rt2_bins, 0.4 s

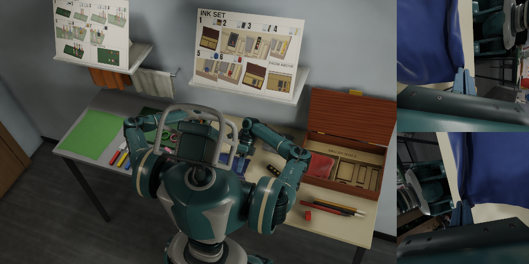R 357 13 68, -70 6 -71, 71 5 -70, 2. L 356 222 68, -70 -28 -66, -71 28 64, 2. Base. Camera -568 -419 1512, 56 36 -75, 39 -91 -15

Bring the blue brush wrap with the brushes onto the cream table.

0 132 128 120 128 131 128 243 132 128 121 128 131 127 255 128 128 128
